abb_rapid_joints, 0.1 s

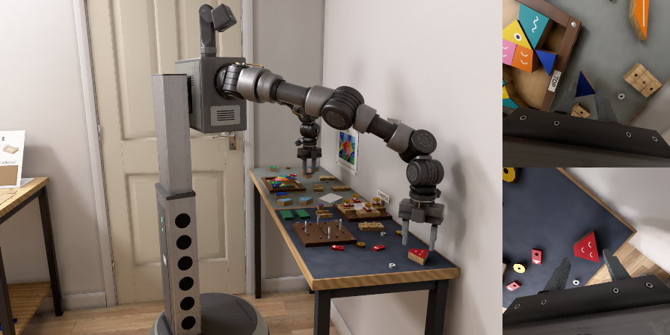R joints 73 62 -126 32 -50 35 46, 392 -777 53, 0 -1 -100, 50 -86 0, 61. L joints 85 -3 -121 65 -60 7 -114, 563 41 60, 0 0 -100, 100 -9 0, 34. Torso joints 840. Base. Camera -476 -1504 527, 41 88 -23, 90 -43 -1
T_ROB_R: MoveAbsJ [73.1,62.0,-126.0,32.5,-49.7,34.8,46.3], vmax, fine, tool0;
T_ROB_R: g_MoveTo 60.8;
T_ROB_L: MoveAbsJ [84.9,-3.1,-120.7,64.8,-60.2,7.4,-113.7], vmax, fine, tool0;
T_ROB_L: g_MoveTo 34.5;
Set_torso [839.8];
Set_base [0.0,0.0,0.0];

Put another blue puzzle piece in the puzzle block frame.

T_ROB_R: MoveAbsJ [73.2,62.0,-125.9,32.6,-49.8,34.7,46.3], vmax, fine, tool0;
T_ROB_L: MoveAbsJ [85.3,-0.3,-117.0,70.2,-63.2,4.0,-102.2], vmax, fine, tool0;
T_ROB_L: g_MoveTo 28.6;
